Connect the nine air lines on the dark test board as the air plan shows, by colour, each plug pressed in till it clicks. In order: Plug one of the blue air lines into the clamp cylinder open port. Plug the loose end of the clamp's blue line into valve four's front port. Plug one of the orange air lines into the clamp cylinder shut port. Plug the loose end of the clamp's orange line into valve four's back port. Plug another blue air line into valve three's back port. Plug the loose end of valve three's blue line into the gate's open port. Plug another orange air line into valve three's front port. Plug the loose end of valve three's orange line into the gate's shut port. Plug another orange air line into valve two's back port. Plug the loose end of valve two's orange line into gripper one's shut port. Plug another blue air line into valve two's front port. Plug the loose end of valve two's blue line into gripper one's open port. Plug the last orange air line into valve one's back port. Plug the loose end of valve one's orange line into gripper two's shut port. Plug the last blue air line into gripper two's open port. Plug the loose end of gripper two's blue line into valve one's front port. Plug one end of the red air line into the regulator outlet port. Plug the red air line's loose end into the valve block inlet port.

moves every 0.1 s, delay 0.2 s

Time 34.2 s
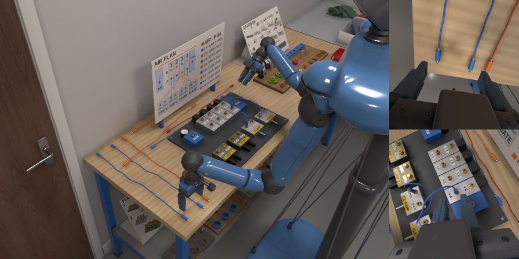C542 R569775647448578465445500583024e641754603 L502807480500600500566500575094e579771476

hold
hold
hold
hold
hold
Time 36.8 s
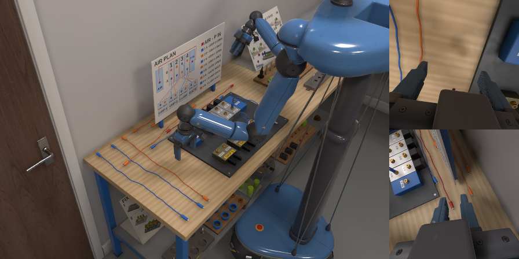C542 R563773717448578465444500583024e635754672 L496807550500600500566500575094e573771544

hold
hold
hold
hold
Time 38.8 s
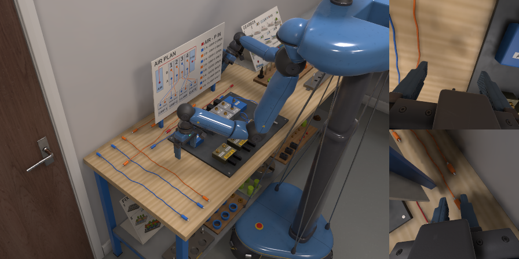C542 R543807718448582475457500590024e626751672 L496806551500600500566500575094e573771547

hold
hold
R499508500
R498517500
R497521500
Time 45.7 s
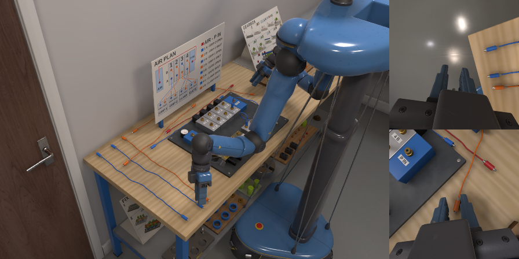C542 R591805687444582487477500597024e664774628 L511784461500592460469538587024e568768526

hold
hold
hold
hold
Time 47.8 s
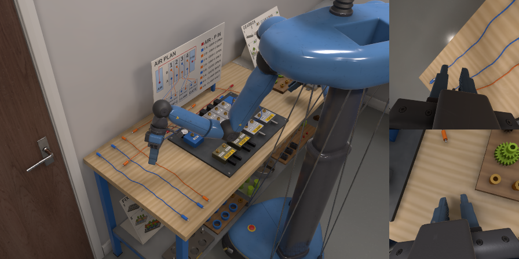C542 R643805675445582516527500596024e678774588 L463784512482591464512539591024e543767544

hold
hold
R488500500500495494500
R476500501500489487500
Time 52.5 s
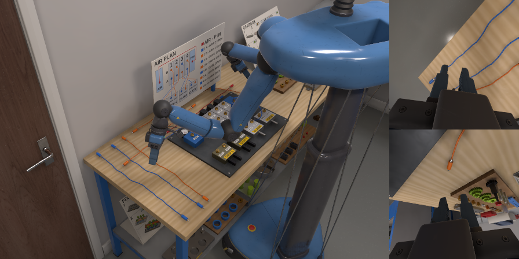C542 R585792686557581513478500597024e615730632 L463785512481591464512539591024e544768544

R500522500e499517501 L500522500e501520500
R500517500e500519500 L500517500e499519500
R500511500e501522499 L500511500e497518499
Re501514499 Le497510499
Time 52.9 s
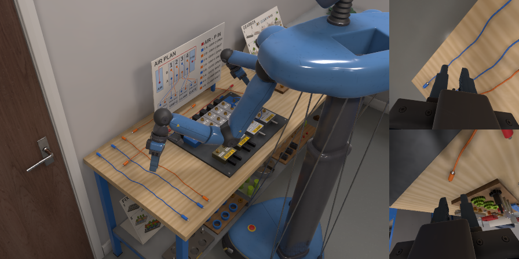C542 R585803686557581513478500597024e614738633 L463795512482591464512539591024e544778544

hold
hold
R501501499
hold
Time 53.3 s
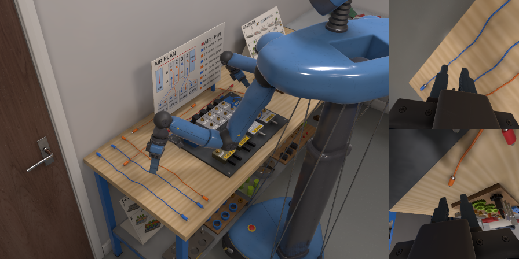C542 R584805686557581513478500597024e615744632 L463798512481591464512539591024e543782544

R503503500
R508509502
R513515503
R515518503
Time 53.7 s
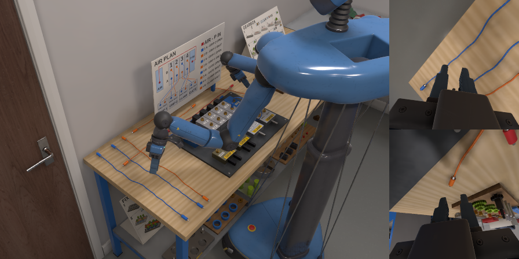C542 R585806686557581513478500597024e615745632 L463798512481591464512539591024e544782544

R515520502
R513521502
R510520502
R507518501
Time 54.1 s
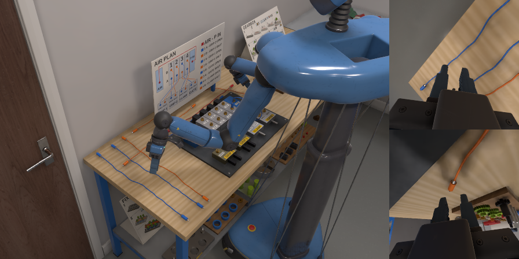C542 R590813687557581513478500597024e620750632 L463798512481591464512539591024e544782544

R505515501
R503510501
R501506500
hold
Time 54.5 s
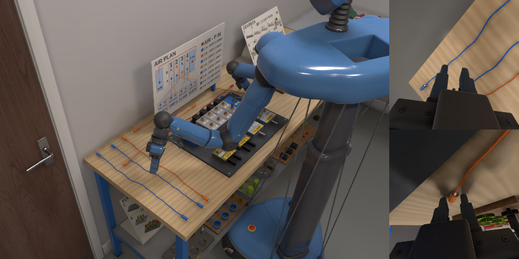C542 R594822688557581513478500597024e621751632 L463798512481591464512539591024e544782544

hold
hold
R501503500500500500476
hold
hold
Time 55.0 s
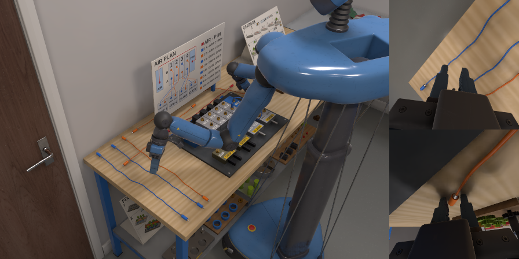C542 R595823688557581513478500597024e620750633 L463798512481591464512539591024e544782544

hold
R501503500
hold
hold
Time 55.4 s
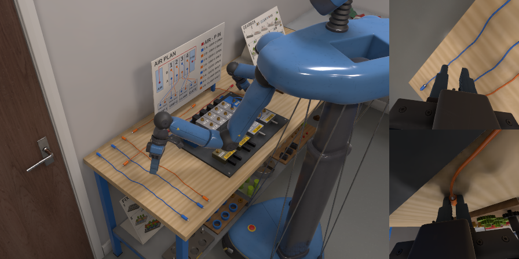C542 R595823688557581513478500597011e620750633 L463798512481591464512539591024e544782544

hold
R500489502
R501476502501499501500
R510476502502498502500
R520485500504498502500
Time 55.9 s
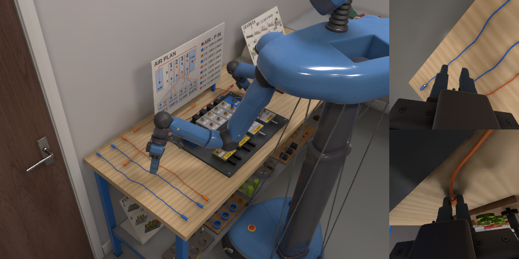C542 R594819688557581514477500597011e621751632 L463798512482591464512539591024e544782544

R530491498505497503500
R541497495505497503500
R549501492506497503500
R556500489506497502500 L501500500
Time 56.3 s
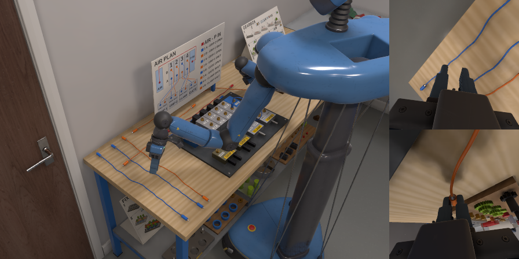C542 R604813688552583521473492596011e632766625 L463798512481591464512539591024e544782544

R562497485505497502500
R566494483504497500500
R566491482503498499500
R566489481502499498500
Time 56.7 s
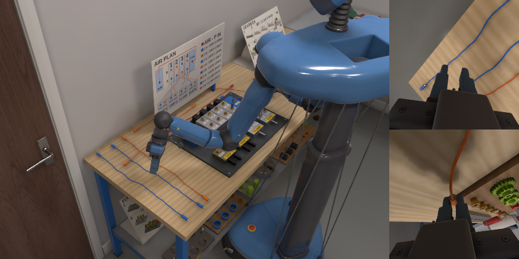C542 R629813682547583530469484594011e653781611 L463798512481591464512539591024e544782544

R565487480500499497500
R565487480498499496500
R565487480497500495500
R566487480495500494500
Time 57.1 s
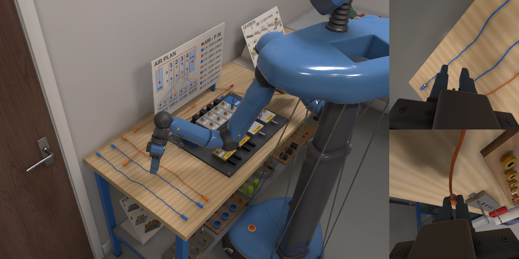C542 R657808674548582533467483593011e671788596 L463798512481591464512539591024e544782544

R567487481493501495500
R567489484493503496500
R567490487493504496500
R564490492495505497500
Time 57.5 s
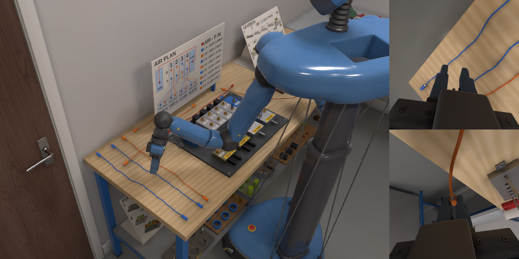C542 R682803666552581527466491594011e680789583 L463798512481591464512539591024e544782544

R560491495496506498500
R553492497498506499500
R545493498500505500500
R513499500503503504500
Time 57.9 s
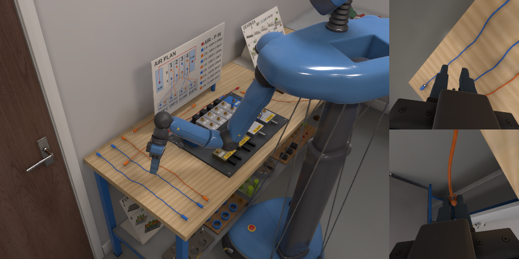C542 R710799662556581516472500596011e679788582 L463798512481591464512539591024e544782544

R474508500506501510500
R447512499508500515500
R435512497508499520500
R430510495507498522500
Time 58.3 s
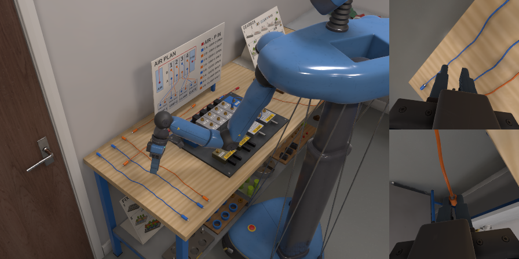C542 R712800662549585518478492597011e678789582 L463798512481591464512539591024e544782544

R429507493505498523500
R428502491503497523500
R429498489501496523500
R429494486499494522500
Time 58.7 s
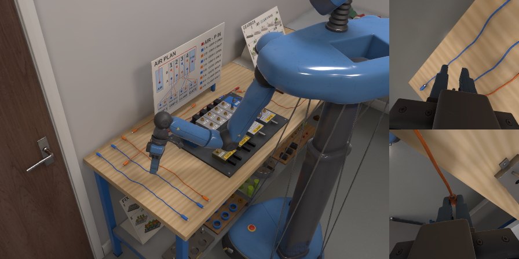C542 R682804659520594528481476595011e680788574 L463798512481591464512539591024e544782544

R429491484497493521500
R430487481496492521500
R432484479496491520500
R434481477495490519500
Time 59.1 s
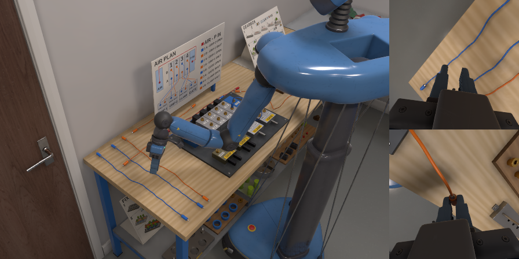C542 R655802654492596528481471594011e683788574 L463798512481591464512539591024e544782544

R435478475494490518500
R437475472493489517500
R440473469493488517500
R443472465491488517500
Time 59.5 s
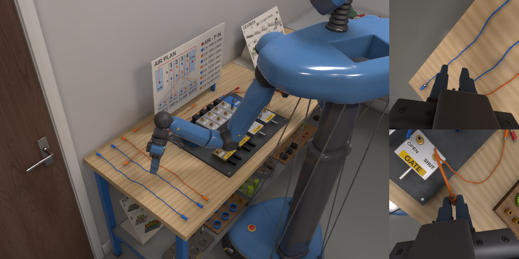C542 R623792643460590517475472593011e683788580 L463798512481591464512539591024e544782544

R446470461489488516500
R449470457486490516500
R452472454482492516500
R461493462480496514500
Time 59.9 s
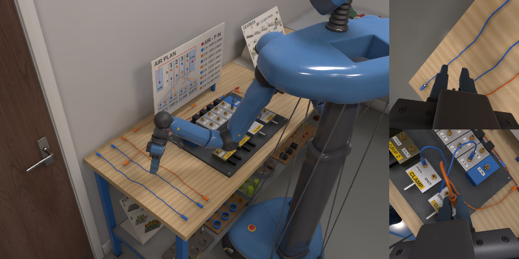C542 R598780627439579497466478591011e677789588 L463798512481591464512539591024e544782544

R471519475479501512500
R484536487485502508500
R494542496493502504500
R499540500
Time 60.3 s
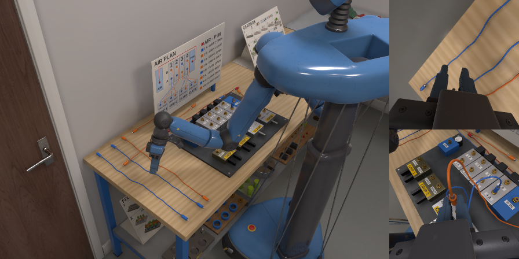C542 R583782613426562474465498594011e677789587 L463798512482591464512539591024e544782544

R501536500499501500500
R502529500
R502523500
R501513500
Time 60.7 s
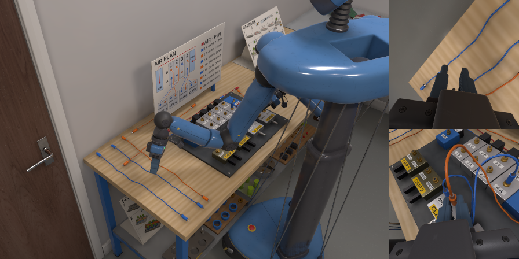C542 R583799612425560472466501594011e685788581 L463798512481591464512539591024e544782544

R501505500
hold
hold
hold
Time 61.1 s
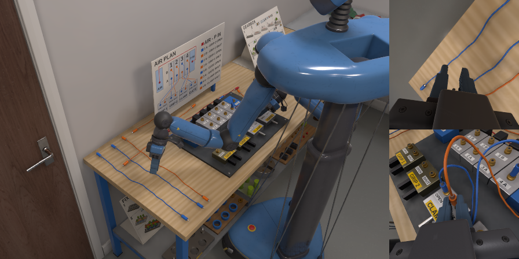C542 R583803612425560473466501594011e687788579 L463798512481591464512539591024e544782544

hold
hold
R499503502501501500500
R499507504
R500508503
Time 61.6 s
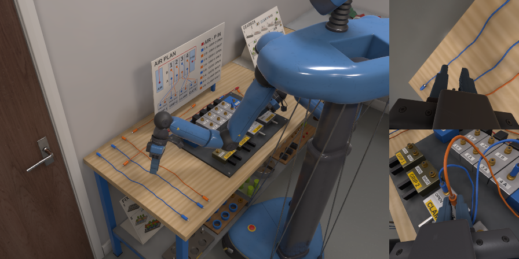C542 R583804613425560473467500594011e687788579 L463798512481591464512539591024e544782544

R500507501
R500507500
R500506500
R501505501
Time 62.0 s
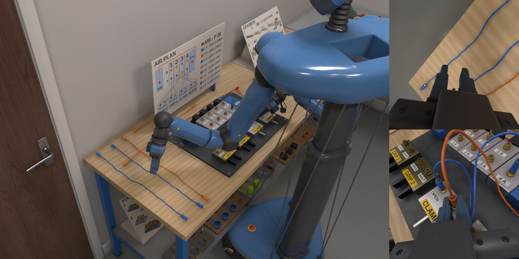C542 R583807614424560474467500595011e687788579 L463798512481591464512539591024e544782544

hold
hold
R501507501
R501511501
R501513501
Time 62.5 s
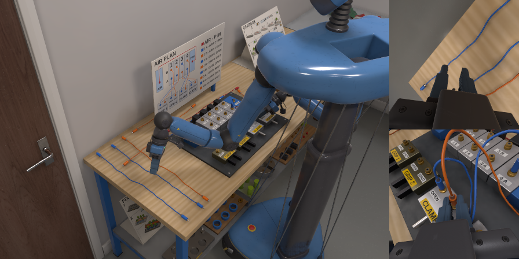C542 R583808613424559474467500594011e688788579 L463798512481591464512539591024e544782544

R501515501
R501512501
R501511501
R501507501
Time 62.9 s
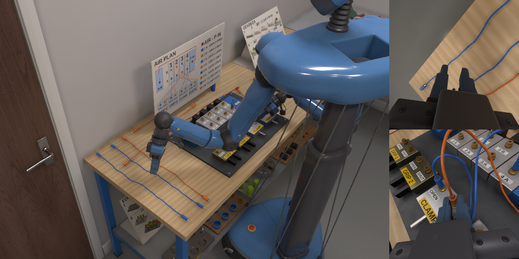C542 R583809613423558474467499594011e688788578 L463798512481591464512539591024e544782544

R501503501
R501500501
R501498501
hold
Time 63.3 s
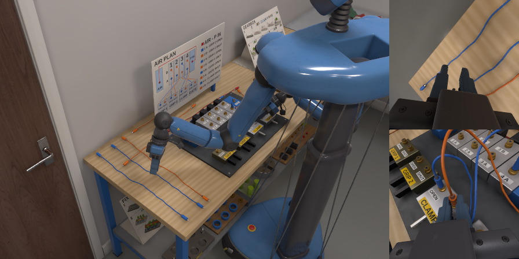C542 R583809613423559474467500594011e688788578 L463799512482591464512539591024e544782544

hold
R501498501
hold
hold
R501500500
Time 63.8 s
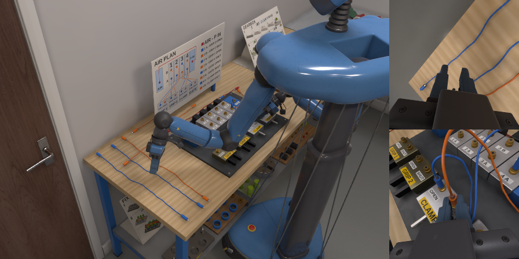C542 R582809613425560474467500594011e688788579 L463798512481591464512539591024e544782544

hold
hold
hold
R500500500500500500500
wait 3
R500500500500500500513
hold
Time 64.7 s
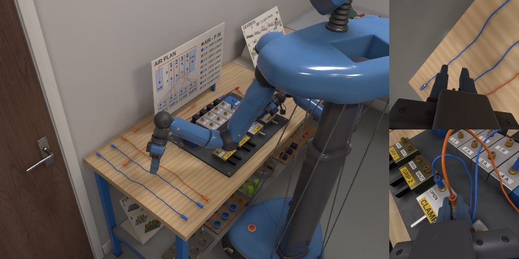C542 R582809613424560474467500595011e688788579 L463798512481591464512539591024e544782544

hold
hold
R502497501
R511488505
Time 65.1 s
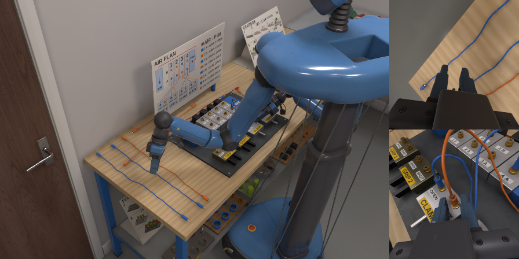C542 R582809613424560474467500595024e688788579 L463798512481591464512539591024e544782544

R520476508
R524465510
R524456511501500499500
R517449513504498498500
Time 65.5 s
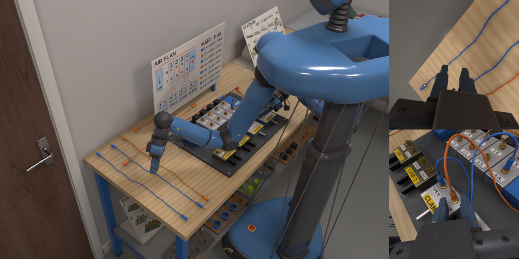C542 R588802616424560474467500595024e688788577 L463798512481591464512539591024e544782544

R509452520509495497500
R499476539520489494500
R492502555529484491500
R487516560532481490500
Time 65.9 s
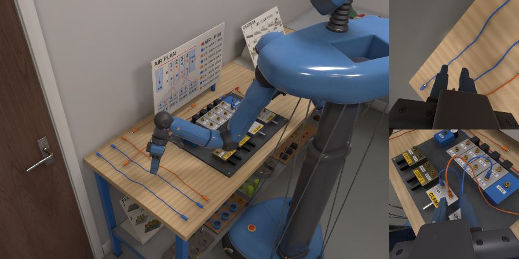C542 R595784621426563476464494593024e681789583 L463798512481591464512539591024e544782544

R484520559533480489500
R481520553533479488500
R479518547532479488500
R479517542532479487500
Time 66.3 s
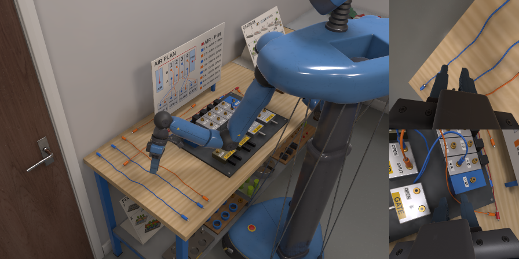C542 R589789649444583494435460565024e666787601 L463798512481591464512539591024e544782544

R481515538532479487500
R485513533532479486500
R489511529531480485500
R493508524530482486500
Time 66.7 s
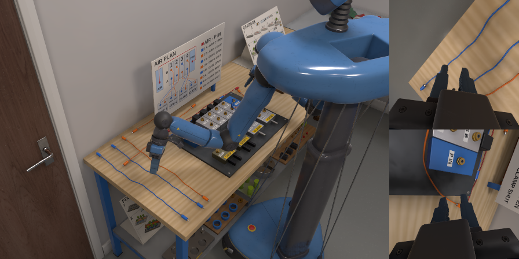C542 R581797667459589519412456519024e656783608 L463798512481591464512539591024e544782544

R497506520528484486500
R500506516525486487500
R501507513523488489500
R501510511519489490500
